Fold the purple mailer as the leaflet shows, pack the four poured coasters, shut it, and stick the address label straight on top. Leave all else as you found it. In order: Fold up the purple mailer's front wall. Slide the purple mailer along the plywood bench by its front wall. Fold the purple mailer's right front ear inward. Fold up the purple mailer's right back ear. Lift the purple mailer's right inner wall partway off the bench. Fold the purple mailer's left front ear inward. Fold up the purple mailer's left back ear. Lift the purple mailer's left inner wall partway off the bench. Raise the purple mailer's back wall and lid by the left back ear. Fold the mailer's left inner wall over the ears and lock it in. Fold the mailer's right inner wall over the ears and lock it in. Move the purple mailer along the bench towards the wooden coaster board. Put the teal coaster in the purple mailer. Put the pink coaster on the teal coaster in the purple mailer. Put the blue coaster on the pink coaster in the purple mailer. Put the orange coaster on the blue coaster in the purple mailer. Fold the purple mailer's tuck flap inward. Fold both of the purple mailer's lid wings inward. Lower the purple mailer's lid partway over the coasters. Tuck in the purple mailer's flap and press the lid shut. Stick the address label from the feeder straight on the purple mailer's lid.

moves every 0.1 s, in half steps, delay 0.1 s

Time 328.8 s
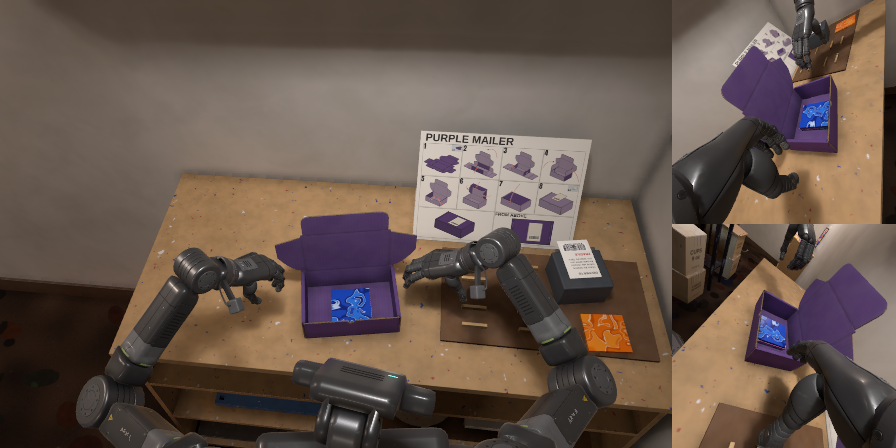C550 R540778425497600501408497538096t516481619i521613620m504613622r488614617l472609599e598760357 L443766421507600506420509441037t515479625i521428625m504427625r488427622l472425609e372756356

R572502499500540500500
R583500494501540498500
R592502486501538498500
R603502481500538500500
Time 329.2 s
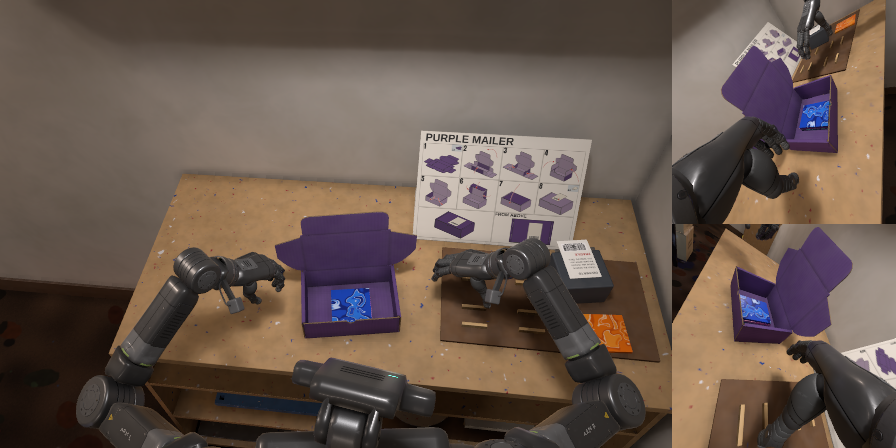C550 R556778425498600502422497562096t516481619i521613620m504613622r488614617l472609599e606759347 L443766421507600506420509441037t515479625i521428625m504427625r488427622l472425609e373756356

R608504477500536500500
R608504477500536500500
R611504476500538500500
R611502476500538500500
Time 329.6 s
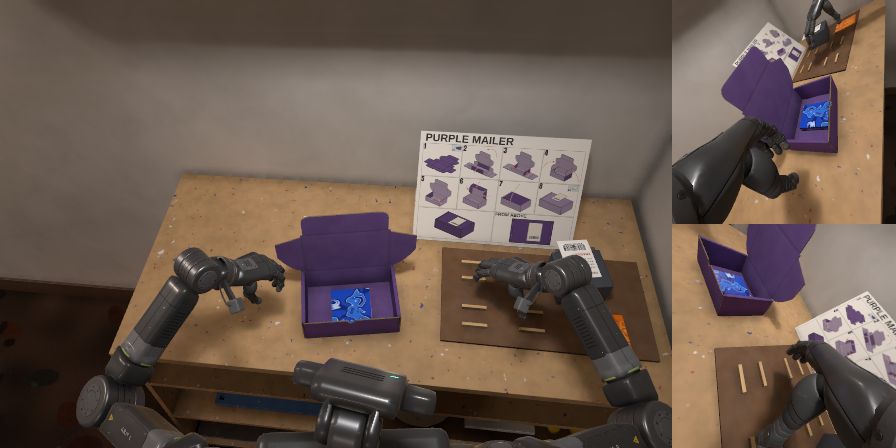C550 R578780420498600502441497580096t516481619i521613620m504613622r488614617l472609599e616753332 L443766421507600506420509441037t515479625i521428625m504427625r488427622l472425609e373756356

R611502476498536499500
R610502478498536499500
R608504477501536498500
R608504477501538498500
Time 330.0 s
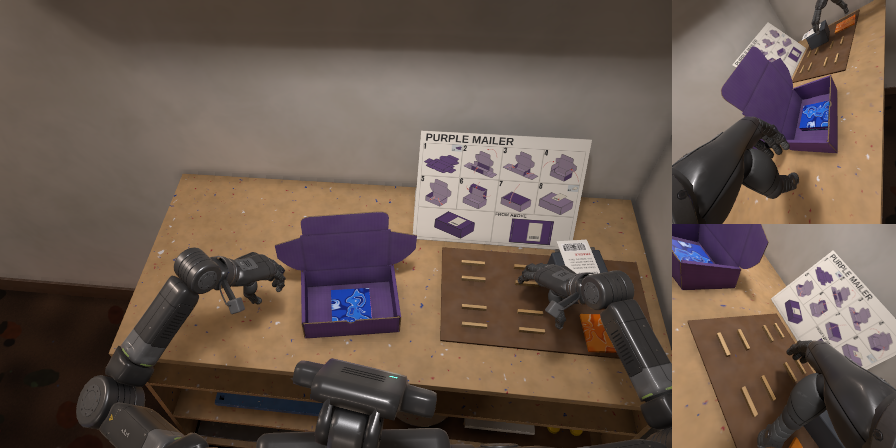C550 R603781415499600503466497594096t516481619i521613620m504613622r488614617l472609599e624738315 L443766421507600506420509441037t515479625i521428625m504427625r488427622l472425609e373756356

R608504477500538500500
R608502477500538500500e501384479
R610500478499538497500e496418488
R610500478501538498500e495450490
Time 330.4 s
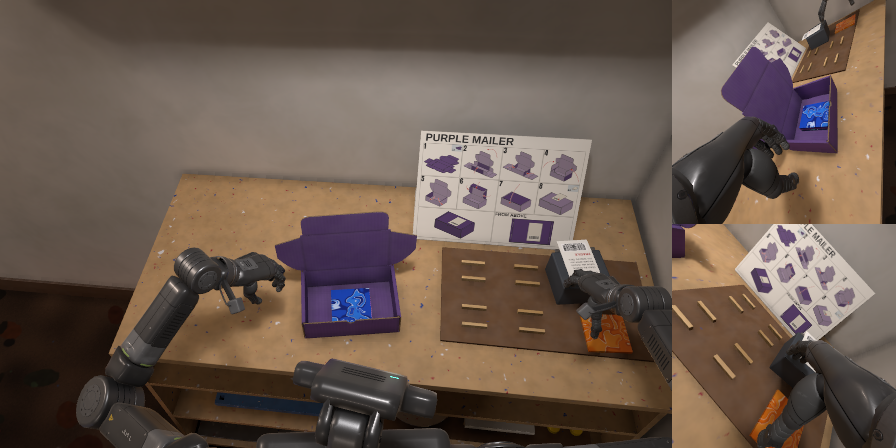C550 R625782410500600503492497600096t515481619i521613620m504613622r488614617l472609599e625717310 L443766421507600506420509441037t515479625i521428625m504427625r488427622l472425609e373756356

R605504477498534499500e496470495
R569500485500522500500e498486496
hold
hold
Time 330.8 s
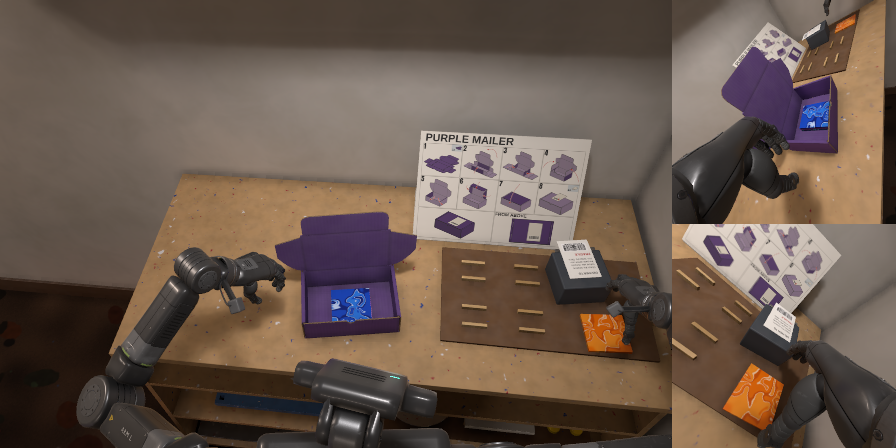C550 R640783407499600503508497600096t515481619i521613620m504613622r488614617l472609599e624713309 L443766421507600506420509441037t515479625i521428625m504427625r488427622l472425609e373756356

hold
hold
hold
hold
R496498500
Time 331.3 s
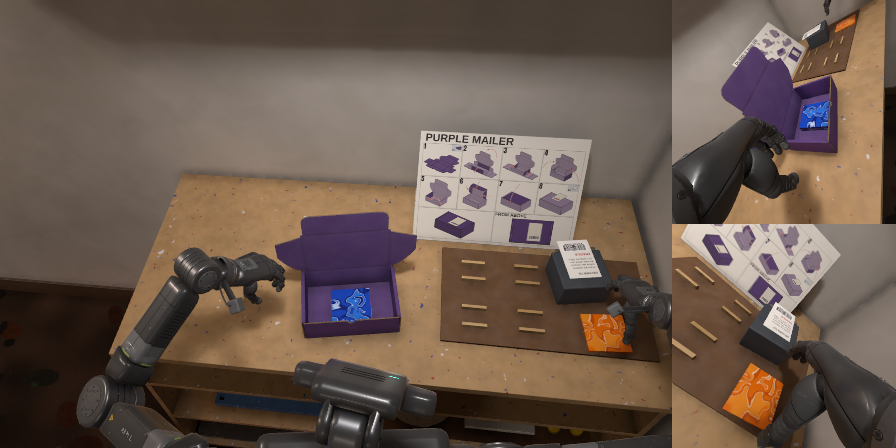C550 R640783407500600503508497600096t515481619i521613620m504613622r488614617l472609599e624713309 L443766421507600506420509441037t515479625i521428625m504427625r488427622l472425609e373756356

hold
R496498500
hold
hold
R497526501
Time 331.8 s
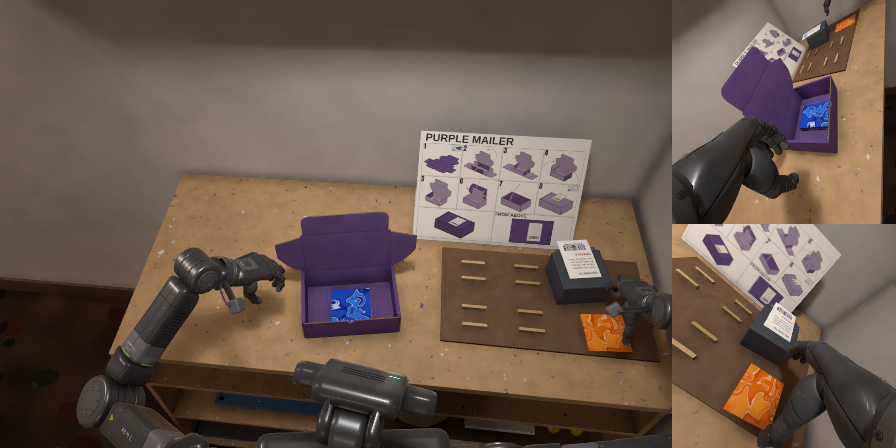C550 R639783407500600503508497600096t515481619i521613620m504613622r488614617l472609599e624713309 L443766421507600506420509441037t515479625i521428625m504427625r488427622l472425609e373756356

R497554501500502500500
R496574500
R497568501
R497556498
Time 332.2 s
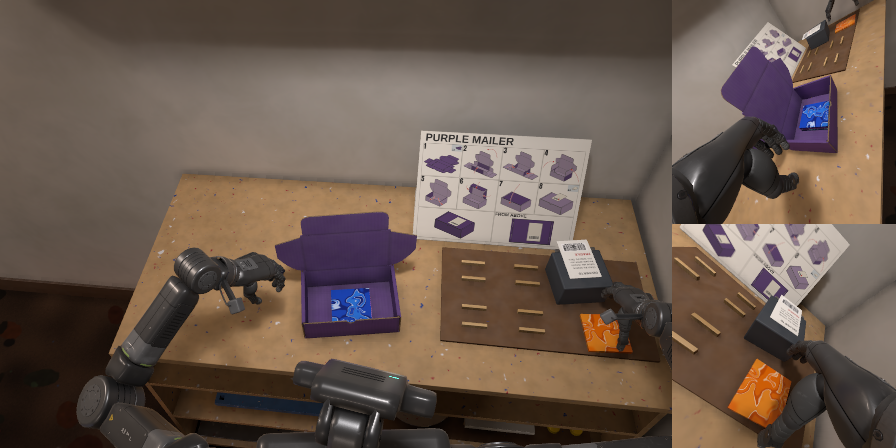C550 R639792408500600503509497600096t515481619i521613620m504613622r488614617l472609599e625719310 L443766421507600506420509441037t515479625i521428625m504427625r488427622l472425609e373756356

R498538499
R498528499
R498526499
R498516499
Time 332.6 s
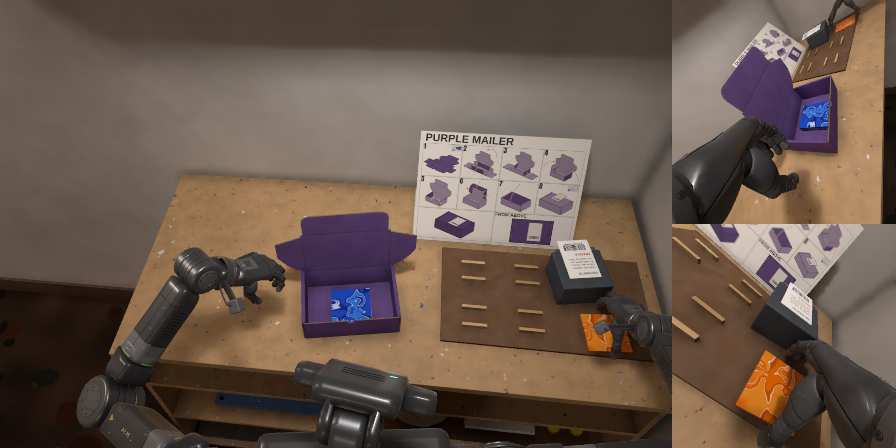C550 R639802408500600503509497600096t515481619i521613620m504613622r488614617l472609599e625726311 L443766421507600506420509441037t515479625i521428625m504427625r488427622l472425609e373756356

hold
hold
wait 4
R498496499
hold
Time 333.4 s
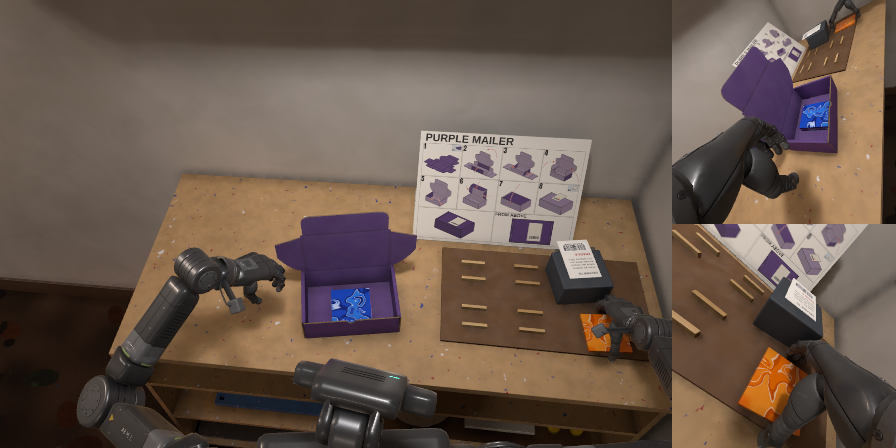C550 R639804407500600503509497600096t515481619i521613620m504613622r488614617l472609599e625728311 L443766421507600506420509441037t515479625i521428625m504427625r488427622l472425609e373756356

hold
hold
Rt500506503i500496502m500494503r500495503l500492505
Rt500512505i500491505m500489504r500490504l500487507
Rt499512504i500491505m500488503r500489503
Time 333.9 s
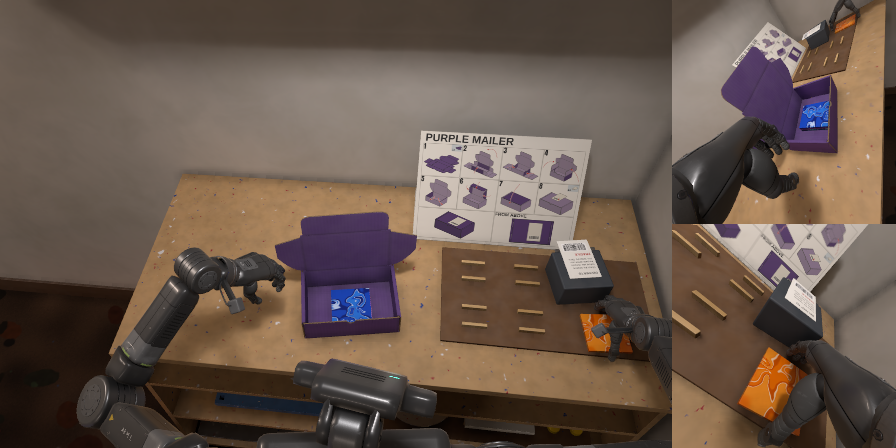C550 R639804407500600503509497600096t516484621i521611621m504610623r488611619l473603603e625728311 L443766421507600506420509441037t515479625i521428625m504427625r488427622l472425609e373756356

Rt499510502i500490503m500489501r500490501l500497502
Rt500507501i500490501m500499500l499501500
Rt500493497i500495500m500501500r500494500
Rt501500500i500499501m500498500r500498501l500501500
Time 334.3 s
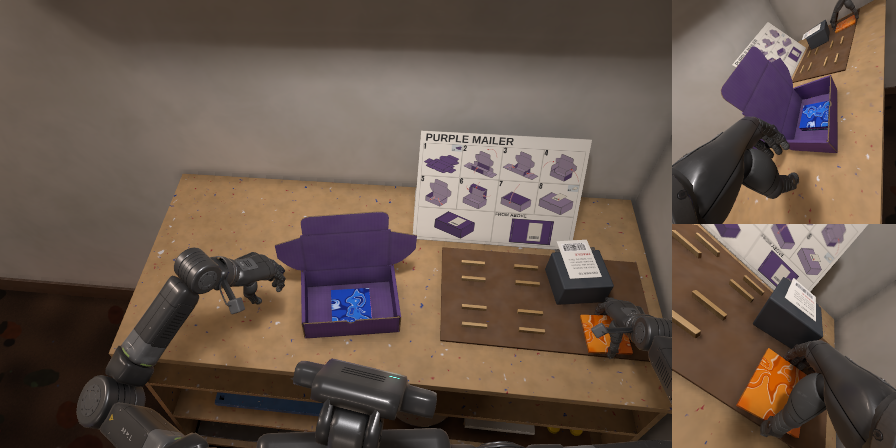C550 R639804407500600503509497600095t515491623i521600625m504602625r488600621l472596607e625728311 L443766421507600506420509441037t515479625i521428625m504427625r488427622l472425609e373756356

Rt500509502i500497502m500496501r500498501
Rt500514503i500493502m500495500r500497501
Ri500492502r500498500
Rt500517504i500486501m500490500l500497501
Rr500498500l500495502
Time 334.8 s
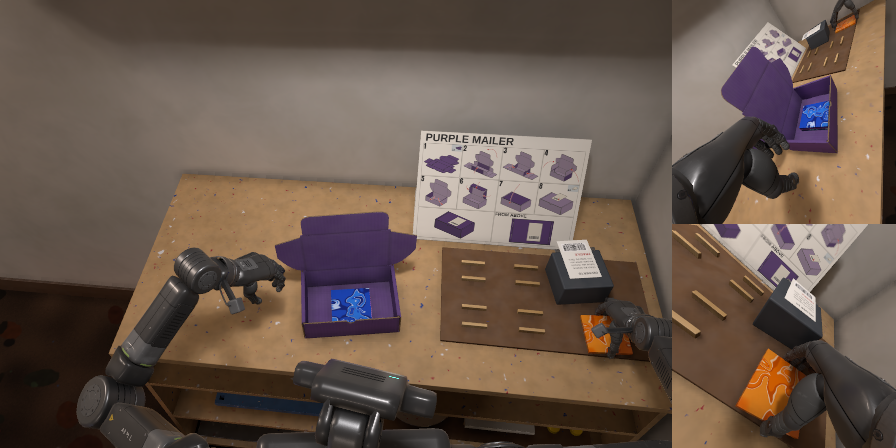C550 R639804407500600503509497600094t515491623i521599626m504600625r488598622l472596606e625728311 L443766421507600506420509441037t515479625i521428625m504427625r488427622l472425609e373756356

Rt500518504r500497500
Ri500490500m500493500
R498500499
hold
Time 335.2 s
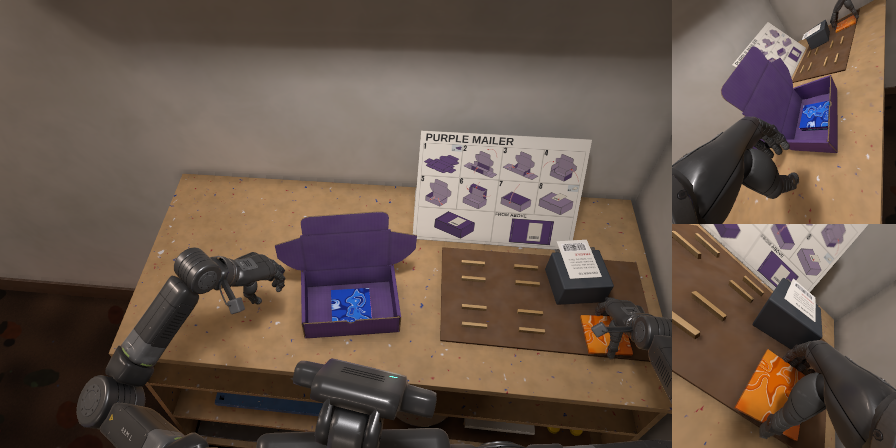C550 R639803408500600502509498600093t515489623i521597625m504597625r488596621l472591608e625728311 L443766421507600506420509441037t515479625i521428625m504427625r488427622l472425609e373756356

hold
R498492499
R498482499
R498464499
R493450500501498498500r500497501
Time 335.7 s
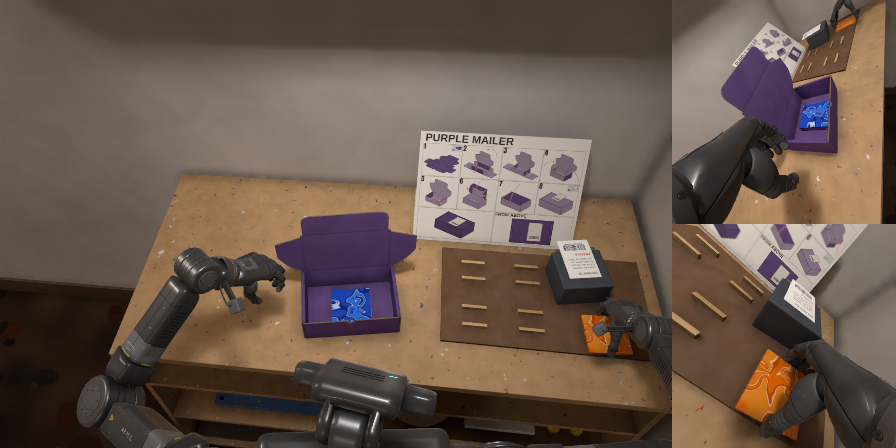C550 R639802407500600502509498600092t515489624i521597625m504597625r488596621l472591608e625727311 L443766421507600506420509441037t515479625i521428625m504427625r488427622l472425609e373756356

R473442504501492498500t500510501i500495501m500497500l500504498
R449440510500484500500t500506500r500498500
R426454514500476500500t500491497i500508499m500504500r500501499l500503499
R441478510500480500500l500502500
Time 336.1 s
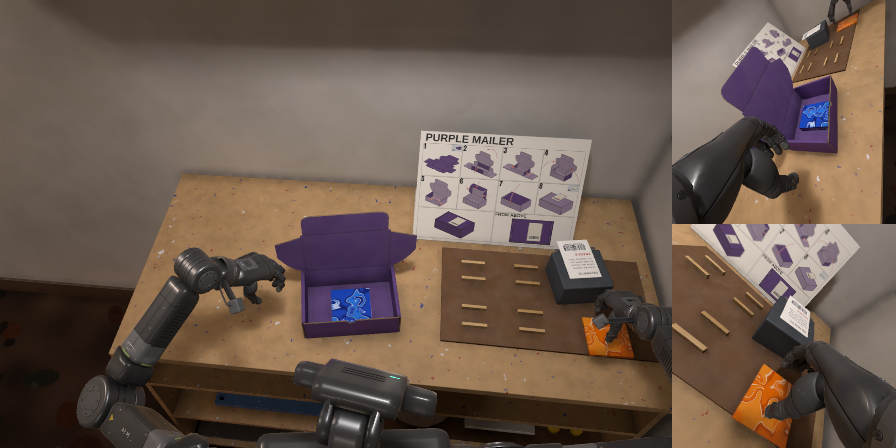C550 R635792408500600503504497600062t515511627i521586626m504590625r488593622l472594607e625719310 L443766421507600506420509441037t515479625i521428625m504427625r488427622l472425609e373756356

R471494505
Ri500502500
hold
hold
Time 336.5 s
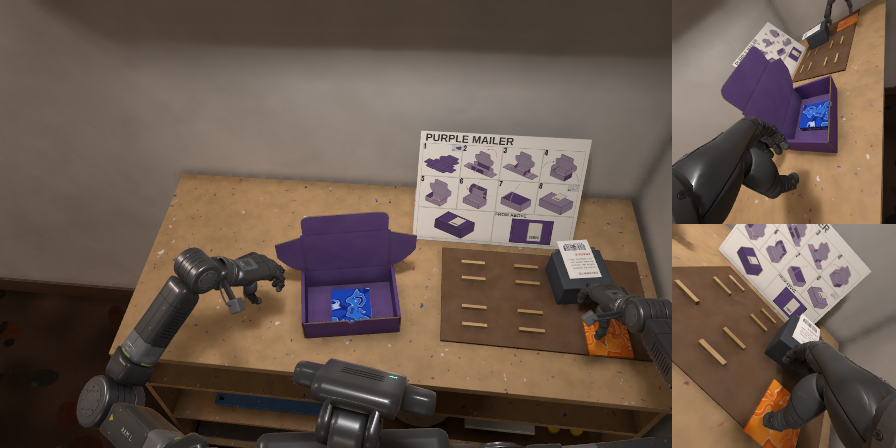C550 R627790410500600503495497600080t515500624i521595625m504594625r488595621l473595607e625720310 L443766421507600506420509441037t515479625i521428625m504427625r488427622l472425609e373756356

R506498494500504500500t500494500i500506500m500506500r500506500l499506497
R516500489500508500500t500489499i500508500m500512500r500510500l499510495
R526502486501510498500t500485496i500514496m500516497r500514498l500511494
R530502483503512499500t500488495i500512495m500513496r500513496l500512492
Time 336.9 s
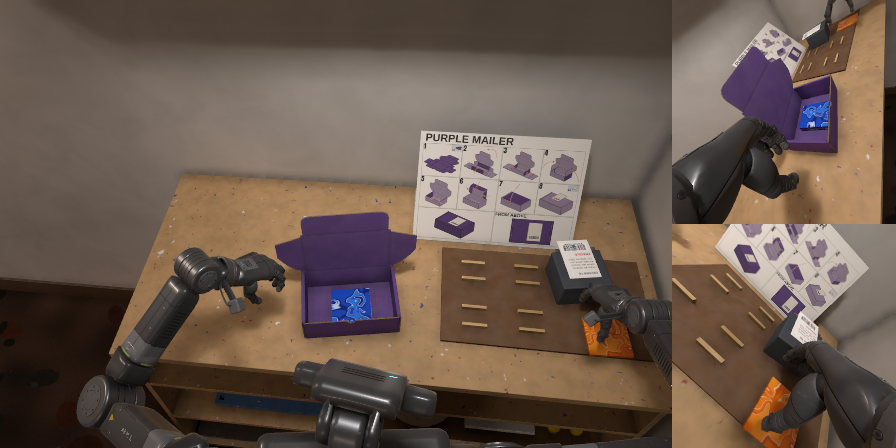C550 R629790409500600503498497600092t515493624i521601625m504601626r488601621l472598605e625718310 L443766421507600506420509441037t515479625i521428625m504427625r488427622l472425609e373756356

R530502483502512501500i500509495
R527502484500512500500i500506496l499506496
R527502484500512500500i500504497
R527502484500512500500i500503498
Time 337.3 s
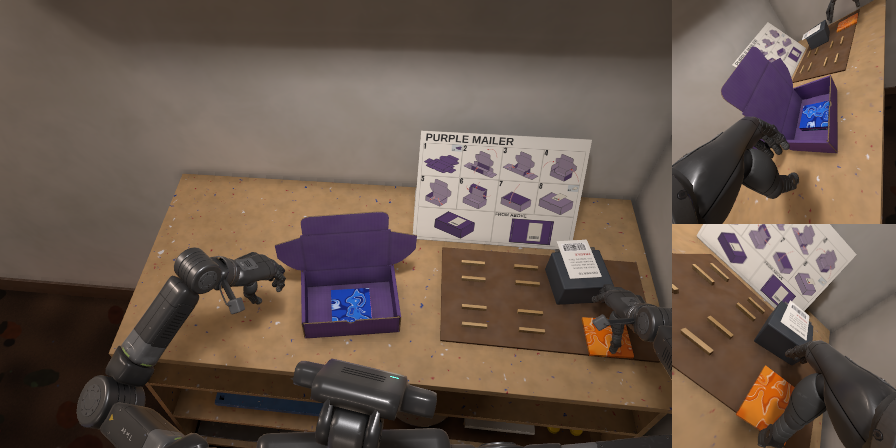C550 R635791406500600504506496600096t515482619i521610623m504613622r488613618l473608600e625714309 L443766421507600506420509441037t515479625i521428625m504427625r488427622l472425609e373756356

R521500490502508501500i500503498
R509500494500504500500i500504497
Ri500504497
Ri500504497
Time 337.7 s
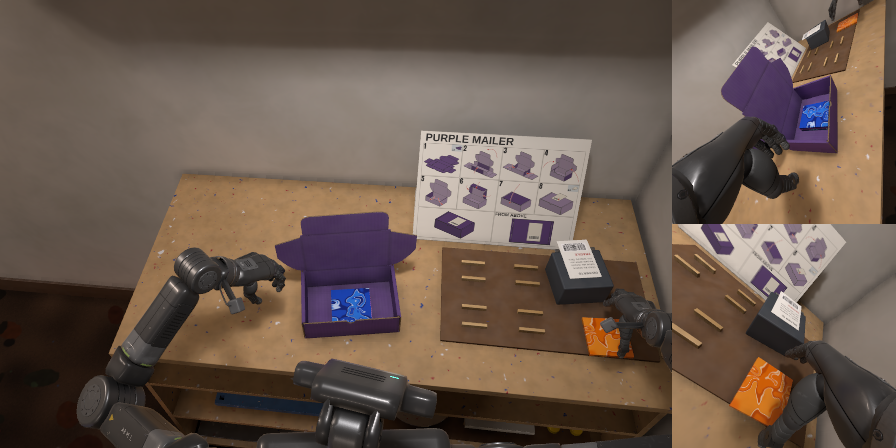C550 R639792404500600504512496599096t515481619i521609623m504614622r488614617l472611598e624712308 L443766421507600506420509441037t515479625i521428625m504427625r488427622l472425609e373756356

Ri500504497
R498504499
R498528499
R498548499i501504497
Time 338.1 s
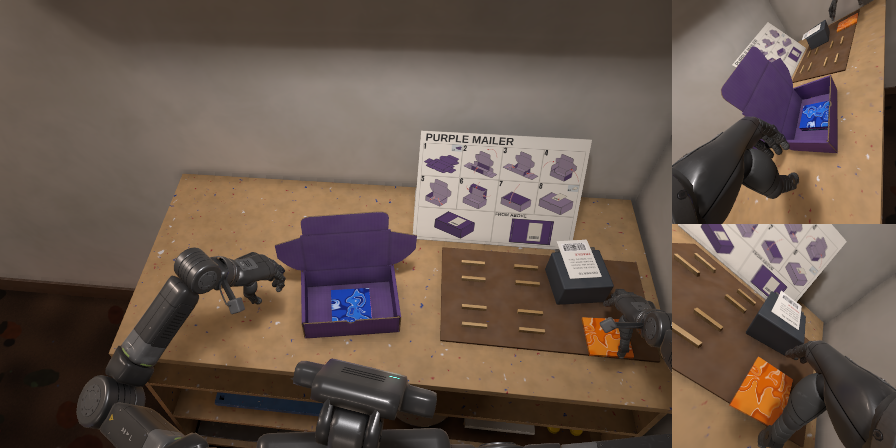C550 R639792404500600504512496599096t515481619i520609623m504614622r488614617l472611598e624712308 L443766421507600506420509441037t515479625i521428625m504427625r488427622l472425609e373756356

R497548501i501504497
R497536501
R498530499i500504497
R497524498i500504497
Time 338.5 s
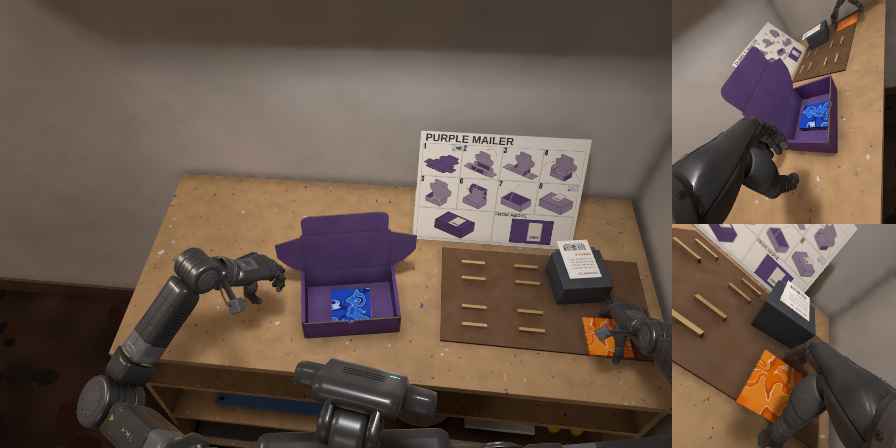C550 R639801404500600504512496599096t515481619i521609623m504614622r488614617l472611598e625719310 L443766421507600506420509441037t515479625i521428625m504427625r488427622l472425609e373756356

R498512499i500504497
Ri500504497
Ri500504497
Ri500504497
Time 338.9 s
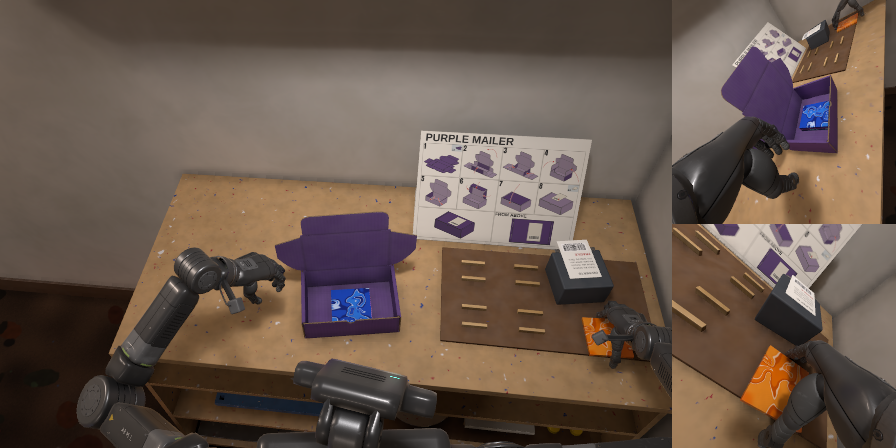C550 R639805404500600504512496599096t515481619i521609623m504614622r488614617l472611598e625721310 L443766421507600506420509441037t515479625i521428625m504427625r488427622l472425609e373756356

Ri500501499m500498501l500497502
Rt500506504i500491503m500493504r500494504l500490507
Rt500511505i500486502m500488503r500489504l500487508
Rt500512504i501500500m500487502r500488503l501491505
Rt500511502m500489501r500490501l501495503
Rt500497499m500493501
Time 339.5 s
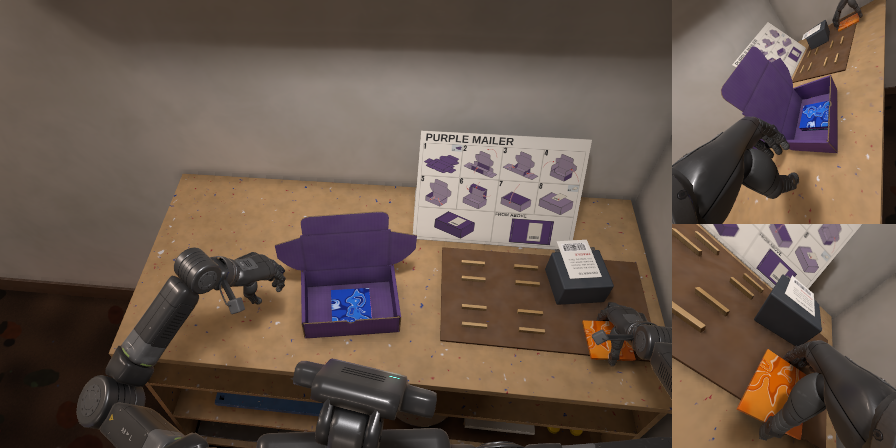C550 R639804404500600504512496599096t515489623i521600625m504603625r488603621l472598605e625721310 L443766421507600506420509441037t515479625i521428625m504427625r488427622l472425609e373756356

Rt500498500i500494502m500497501r500499500
Rt499507502i499490503m500496501r500498500
Rt500516503i499488502m500495500r500497501
Ri500491501m500494500
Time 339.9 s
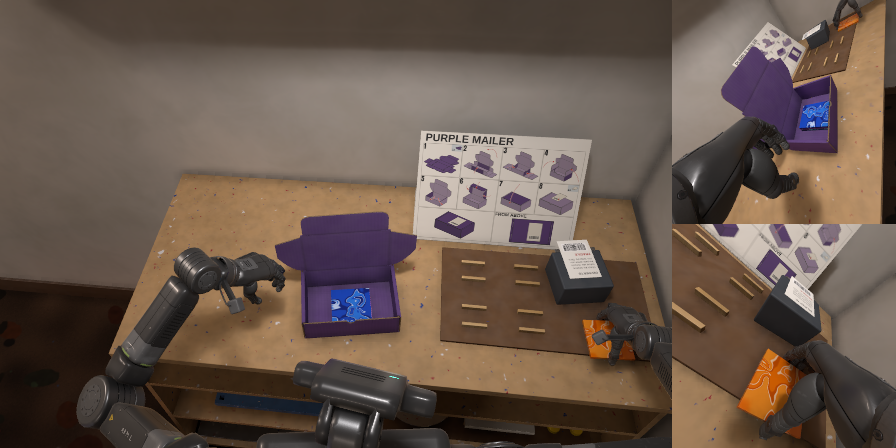C550 R639804404500600504512496599096t515489623i521600626m504601625r488600621l473596606e625721310 L443766421507600506420509441037t515479625i521428625m504427625r488427622l472425609e373756356

Rt500518504i500487501m500490500r500497501l500498501
Rt500518504i500486501l500496502
Rt500519504i500487501r500498500
R497502498500500500500i500489501
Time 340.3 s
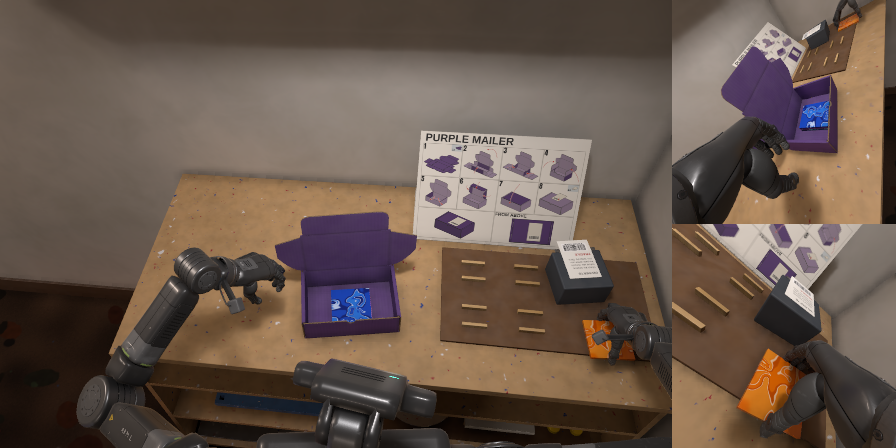C550 R639804404500600504512496599094t515489623i521598626m504599625r488599622l472594607e625721310 L443766421507600506420509441037t515479625i521428625m504427625r488427622l472425609e373756356

hold
hold
R498498499
R498494499
R498486499
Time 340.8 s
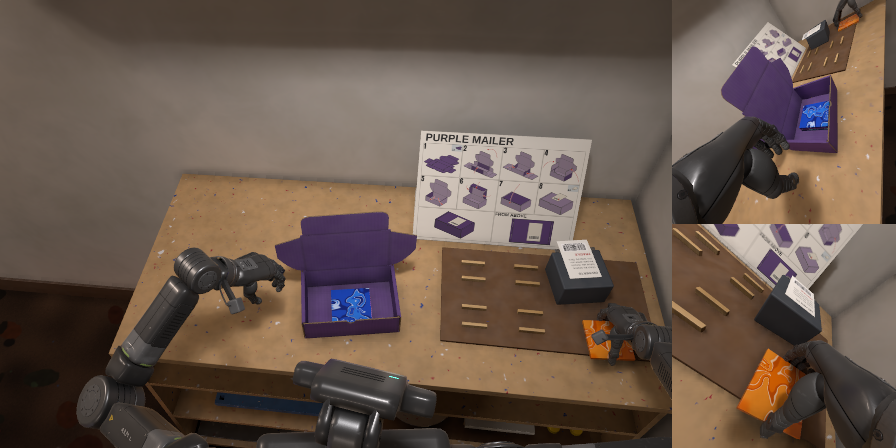C550 R639804404501600504511496599094t515489623i521598625m504599625r488599621l473592608e625721310 L443766421507600506420509441037t515479625i521428625m504427625r488427622l472425609e373756356

R498480499
R497474501
R497472501
R497478501
